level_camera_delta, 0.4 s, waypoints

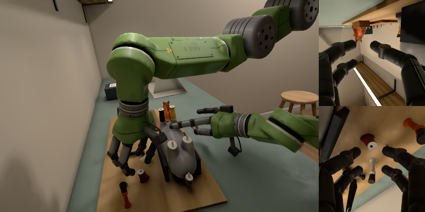R -95 293 373, -17 97 15, -70 -1 -71, 33, tips 18 -25 147, 18 24 146, -18 25 147, -18 -24 147. L 79 280 526, -64 22 74, -77 -7 -64, 21, tips 18 4 145, 18 -33 147, -18 -33 146, -18 107 125. Base. Camera 359, -5 38 92, 99 12 0

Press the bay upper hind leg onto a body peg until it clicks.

R499507500500500500501t500500500i500500500m500500500r500500500 L502513499505500493501t500500500i500500500m500500500r500500500 B500500500
